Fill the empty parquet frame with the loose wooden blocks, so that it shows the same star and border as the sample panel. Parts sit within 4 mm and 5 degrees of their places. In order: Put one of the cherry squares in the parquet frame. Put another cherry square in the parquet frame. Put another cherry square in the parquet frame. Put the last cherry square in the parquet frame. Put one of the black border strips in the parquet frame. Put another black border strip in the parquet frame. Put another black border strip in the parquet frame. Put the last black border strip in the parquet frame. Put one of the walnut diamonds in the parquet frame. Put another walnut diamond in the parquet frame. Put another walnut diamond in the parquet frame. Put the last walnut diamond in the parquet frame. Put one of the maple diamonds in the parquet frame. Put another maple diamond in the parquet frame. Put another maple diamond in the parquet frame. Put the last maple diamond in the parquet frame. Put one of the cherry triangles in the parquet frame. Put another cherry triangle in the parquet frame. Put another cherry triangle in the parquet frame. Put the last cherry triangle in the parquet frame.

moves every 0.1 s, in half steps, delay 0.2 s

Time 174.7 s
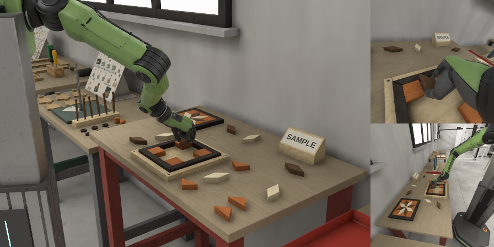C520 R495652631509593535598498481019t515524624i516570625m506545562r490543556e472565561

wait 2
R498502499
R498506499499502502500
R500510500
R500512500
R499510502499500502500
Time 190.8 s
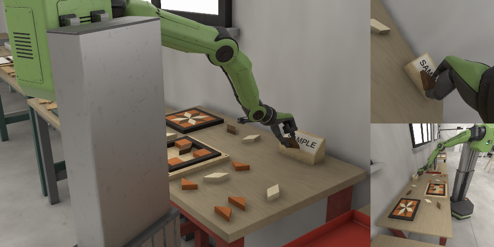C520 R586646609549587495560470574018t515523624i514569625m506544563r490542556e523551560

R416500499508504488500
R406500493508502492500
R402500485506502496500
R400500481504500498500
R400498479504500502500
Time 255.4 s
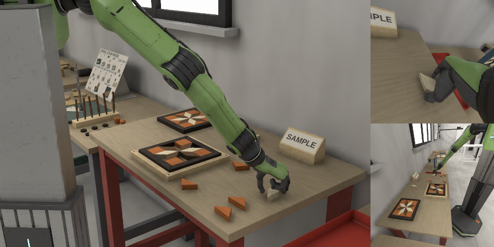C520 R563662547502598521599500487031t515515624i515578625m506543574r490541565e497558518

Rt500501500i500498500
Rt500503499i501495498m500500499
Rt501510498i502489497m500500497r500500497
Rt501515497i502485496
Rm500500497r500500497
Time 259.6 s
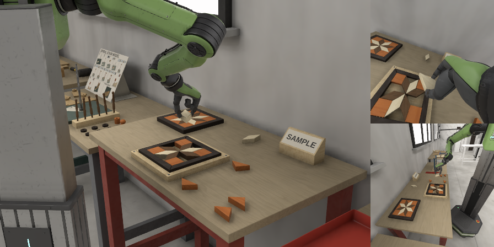C520 R497617605490597521590500543018t515523624i514569625m506544563r490543556e511538526

hold
B503500505
B512500519
R500500504 B523501538
B530502553
B528502552
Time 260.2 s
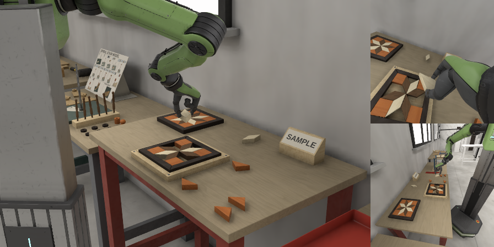C520 R495617609490597521589500545018t515523624i514569625m506544563r490543556e512538535

B520501537
hold
hold
R502496484
hold
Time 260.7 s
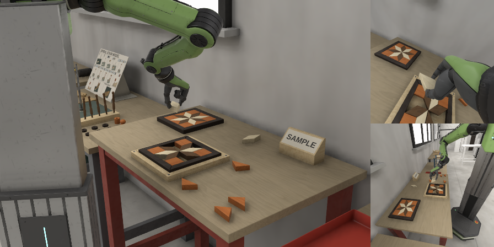C520 R486617635488598518583500556018t515523624i514569625m506544563r490543556e512539557

hold
hold
hold
hold
R499498494t500515497i503486497m500501500
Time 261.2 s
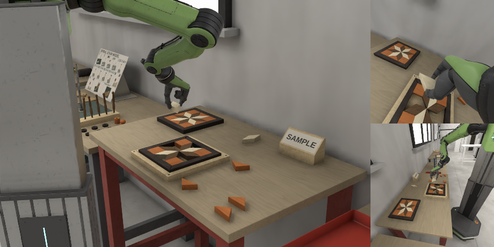C520 R486617634488597519583500556018t515523624i514569625m506544563r490543556e512538556

hold
R499502504
R500510503e500508500
R500522500e502520501
R500536497e500536500
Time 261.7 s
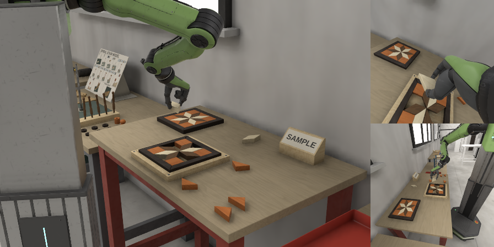C520 R486617633487597519583500556019t514524624i516570625m506545563r490543556e512539556

R498546499e493554492
R500554500e490562487
R500552500t503514496e493556492
R498546499e497548498
R498542499e502542501
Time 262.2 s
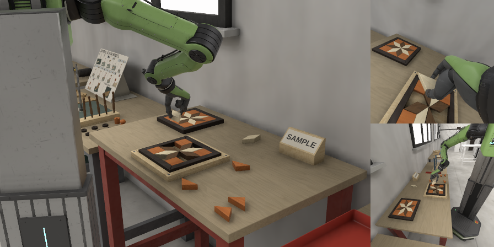C520 R487629633487597519583500556019t514524624i516570625m506545563r490543556e511553554

R500542500e502542501
R500544500e500542500
R500544500e498544499
R498542499e500542500
R498540499e503538502
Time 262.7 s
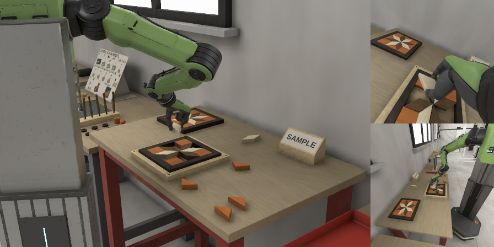C520 R487641633487597519583500556019t515524624i516570625m506545563r490543556e511565554

R498534499e510524513
R500522500e514510515
Re507500508
hold
hold
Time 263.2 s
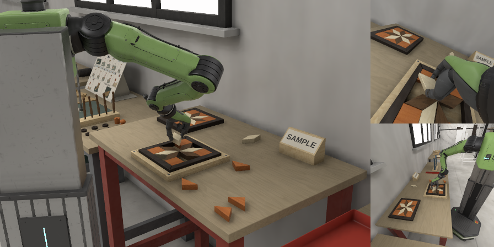C520 R487650633488597519583500556019t515524624i516570625m506545563r490543556e513571557

hold
R500500500
R500502500
R500506500
R497512500500498500500
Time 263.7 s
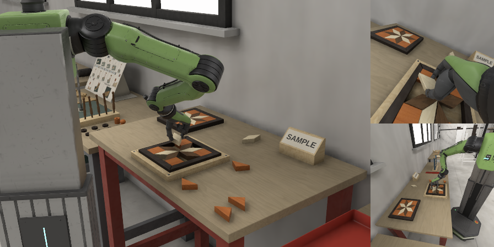C520 R487650633488597519583500556019t515524624i516570625m506545563r490543556e512571556

R497514500
R499512502
R499508502500500500500
hold
hold
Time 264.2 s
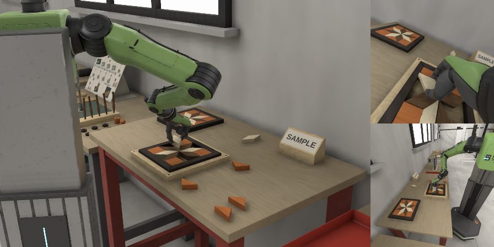C520 R486653633487597518582500557019t515524624i516570625m506545563r490543556e509577553

Rt503514497i501486496
R500500500500502500500
R501504498498504499500
R501508498498506499500
R500508500
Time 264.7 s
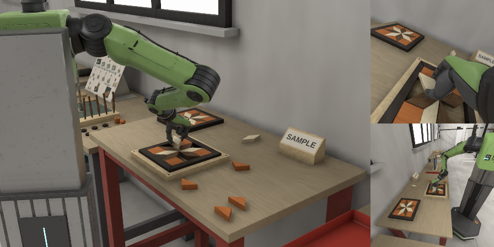C520 R486653633487598518583500556019t517524624i515570625m506545563r490543556e508578552

R499510502
R499510502
R500508500500500500500
hold
Rt500514497
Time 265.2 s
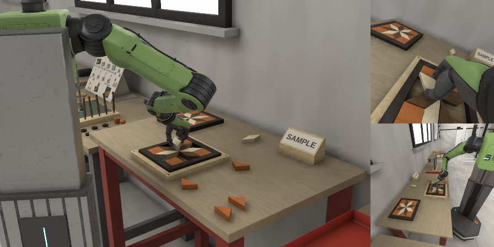C520 R486655633488598518584501554019t517524624i515570625m506545563r490543556e506583550

hold
hold
R500498500
R500492500
R500488500
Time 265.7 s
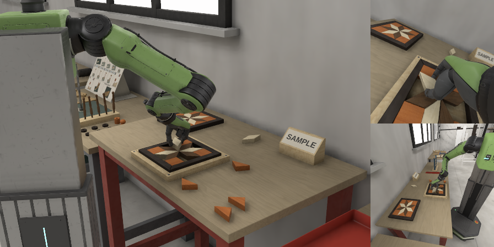C520 R486655633488598518584501554019t517524624i515570625m506545563r490543556e506582550

R500484500501500498500
hold
R498496499
Rt500515496i502486497
hold
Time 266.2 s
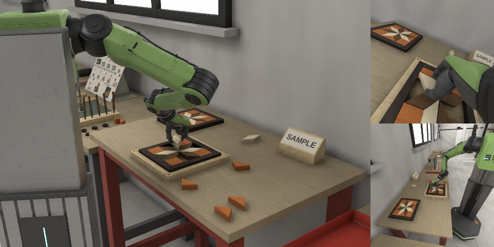C520 R486652633489598518584500554019t516524624i515570625m506545563r490543556e508579552

hold
R500500500500498500500
R500500500500496500500
R501502498498494499500
R501502498498494499500
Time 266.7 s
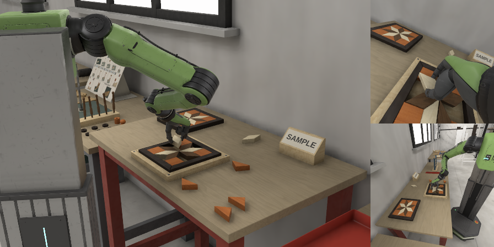C520 R486652633488598518584500555018t516524624i516570625m506545563r490543556e509578552

R500502500500496500500
hold
hold
hold
R498502499
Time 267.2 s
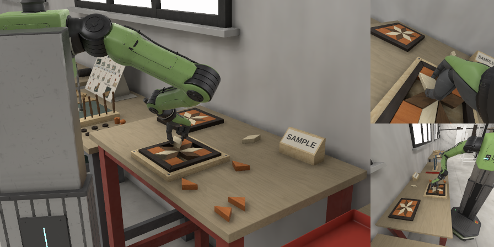C520 R486653633488598517582500558018t516524624i516570625m506545563r490543556e509577553

R497504500500502500500
R496508502500504500500
R499510502
R500510500
R500508500500500500500
R500506500
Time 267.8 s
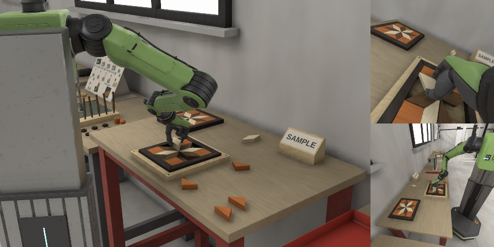C520 R486655633488598517583500556018t516524624i516570625m506545563r490543556e506582550

R500502500500500500500t500513497
hold
R499500502
hold
Rt500512497i501486497
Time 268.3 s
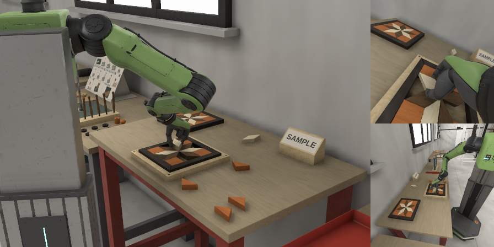C520 R486656633488598517583501556018t515524624i516570625m506545563r490543556e505583550

Rt500505499i500494499
Rt500499500i500501500
Rt500498500i500502500
Rt501497500i501503500
Rt500497500i500504500
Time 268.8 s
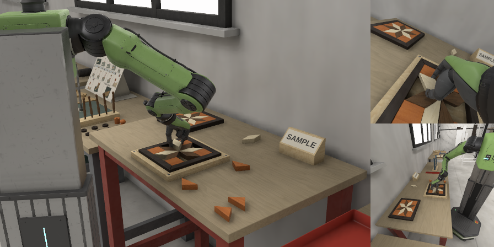C520 R486656633488598517583501556021t515523624i515572625m506545563r490543556e505583550

Rt500495500i500504500m500499504r500499503
Rm500500506r500499505
Rm500500506r500499505
Rt500498501i500501500m500500506r500499506
Rm500499505r500499505
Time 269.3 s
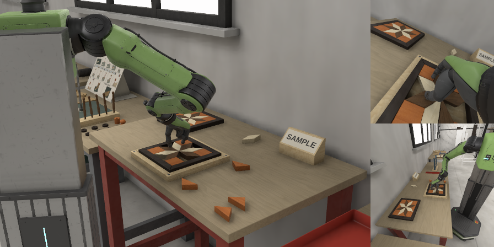C520 R486656633488598517583501556028t515518624i515577625m506545567r490542559e505583550

Rm500499504r500499504
hold
hold
R502488501501502498500
R505476504501504496500t500498500i500502500
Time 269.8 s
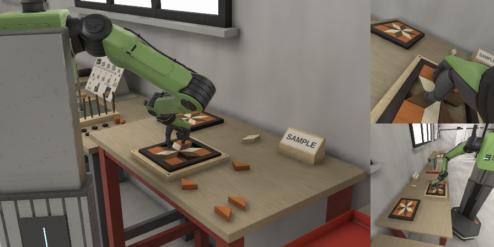C520 R486656633488598517583501556029t515516625i515577625m506544574r490540566e505583550

R522464514501512488500
R539460527503520482500i500502500
R558466536503524480500
R573474540503528480500
R580478540502530481500
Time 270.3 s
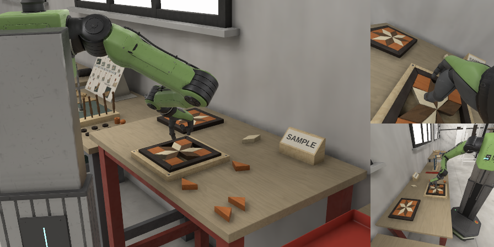C520 R495648638502598519589490545032t515514625i515579625m506544574r490540566e507582556

R584478541500530483500
R585476540500530483500
R588472536501530486500
R589468535501530486500
R589464532500530487500
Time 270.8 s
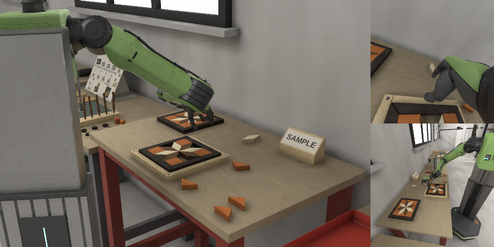C520 R517642649522596517595475518032t515514625i515579625m506544574r490540566e505590566

R585460530500530490500
R585458527500530493500
R587456524501530496500
R588456519500530497500
R586456515501528498500
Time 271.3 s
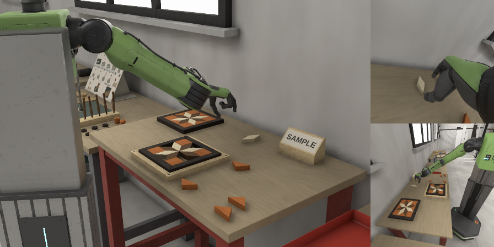C520 R541632658532594509595469491032t515514625i515579625m506544574r490540566e503591581

R580456510503524500500
R559462505503518500500
R539472502503510500500
R518486499
R507494498501502498500
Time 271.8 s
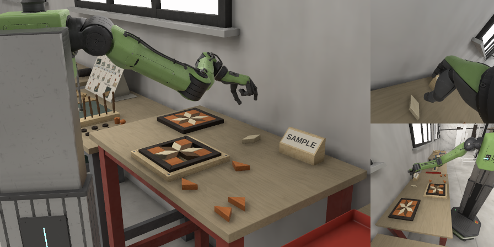C520 R559622661532595504591470473032t515514625i515579625m506544574r490540566e504587593

hold
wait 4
R497498500
hold
R499500502
hold
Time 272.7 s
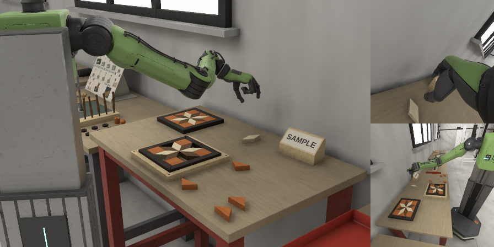C520 R560621661533594504591469472032t515514625i515579625m506544574r490540566e504586593

hold
R500504500
R500514500e500514500
R500528500e500530500
R499542502e500542500
R499550502e498546499
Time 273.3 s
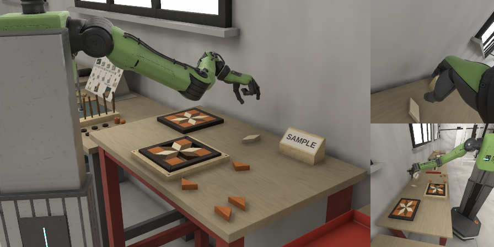C520 R560625660533594504591470472032t515514625i515579625m506544574r490540566e504590593

R499556502e498548499
R500552500e498546499
R500546500e500544500
R499544502e500544500
R499544502e500544500
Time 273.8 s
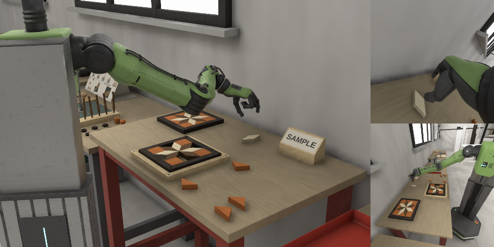C520 R560639660532594504591470472032t515514625i515579625m506544574r490540566e504603593

R499546502e500544500
R500540500e502542501
R500528500e502536501
hold
hold
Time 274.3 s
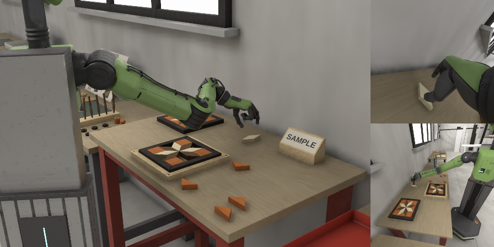C520 R560650660533594504591470472032t515514625i515579625m506544574r490540566e504614593

hold
hold
hold
R502504501499504504500
R504506501500510507500
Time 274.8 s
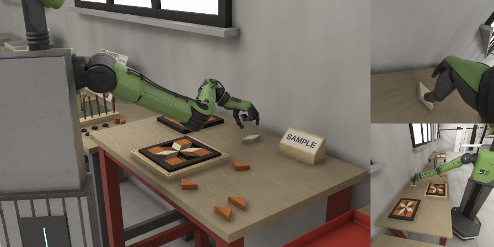C520 R560650661533594504591469472032t515514625i515579625m506544574r490540566e504615593

R510506500499518514500
R513506500500524520500
R511508498500528523500
R508508496500528523500
R508506493500526523500
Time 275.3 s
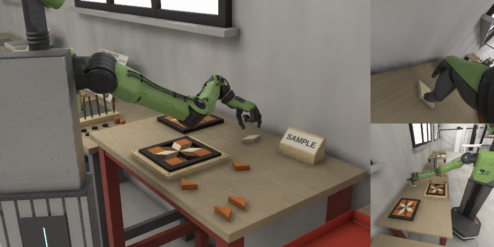C520 R562651660519598499588483456032t515514625i515579625m506544574r490540566e501613603

R506506492501524521500
R503506492501520518500
R499506494500512513500
R498504499501506506500
hold
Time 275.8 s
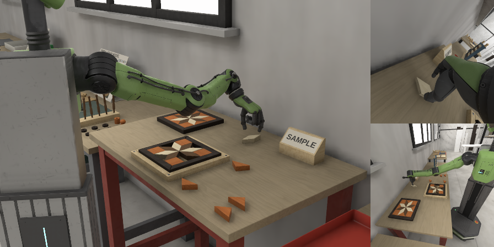C520 R562653659500600498579498439032t515514625i515579625m506544574r490540566e499607614

hold
hold
R501510498
R500520497
R498530499
R500532500
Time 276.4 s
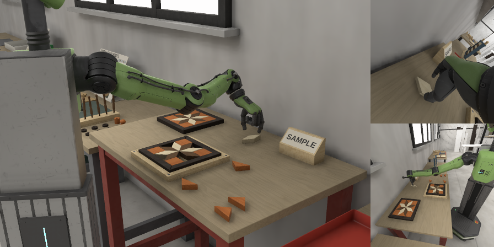C520 R562655659500600498579499439032t515514625i515579625m506544574r490540566e498607614

R500528500503500500500
R500522500
R500512500
hold
hold
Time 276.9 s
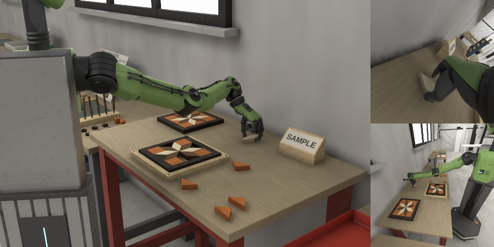C520 R562662658500600499579500439032t515514625i515579625m506544574r490540566e497609615

Rt500505500i500496500
Rt500513500i500488500
Ri500488500
Rt500502500i500498500
Rt501505498i501494498m500500499r500500499
Rt501512497i501488497m500500497r500500497
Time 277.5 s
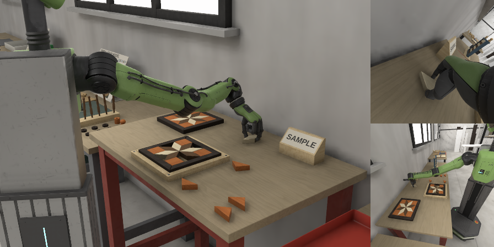C520 R562662659500600499579500439019t515523625i515571626m506544574r490540566e497609615

Rt502516496i502485496
Rm500500497r500500497
Rt501516496i502485497m500500497r500500497
Rm500500497
Rm500500497r500500497
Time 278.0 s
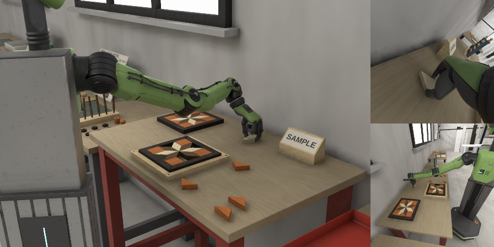C520 R562662659500600499579500439018t515524624i516570625m506544570r490540562e497609615

R498498499m500500497r500501497
R498484499
R499468502498498499500t501515497m500500497r500501498
R488452509496490499500
R474442518491480498500
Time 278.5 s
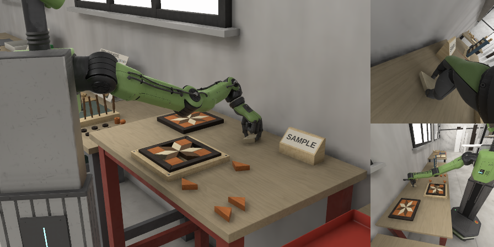C520 R562660659500600499579499439018t515524624i515570625m506544566r490541558e497609614

R454444528491472498500m500501498r500501499
R439456534491468498500
R428474538493464500500
R424486538494464501500
R422494534497464500500
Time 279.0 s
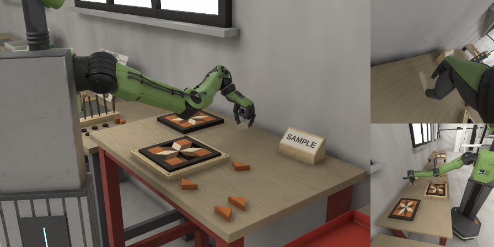C520 R551647665503600493591494458018t515524624i515570625m506545563r490542556e497613611

R421496531497464500500
R421498528497464500500
R422500524500464500500
R421502521500464500500
R420500520502462501500
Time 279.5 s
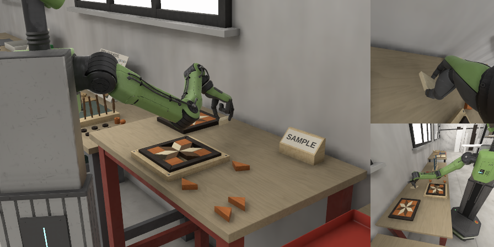C520 R530646672506599491599493492018t515524624i515570625m506545562r490542556e493621607

R418498518502462501500
R417498517500464503500
R415498513502464504500
R413498512502464504500
R411500508502464504500
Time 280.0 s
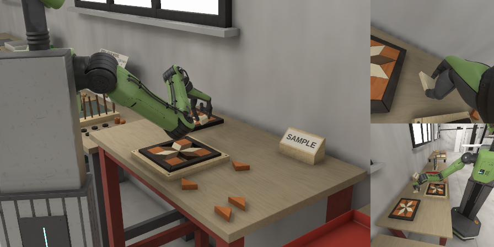C520 R509646677508600495596494526018t515524624i515570625m506545562r490542556e488629604

R411504505504464505500
R413512502501464506500
R419518501500466507500
R437520500501474506500
R458518499499484504500
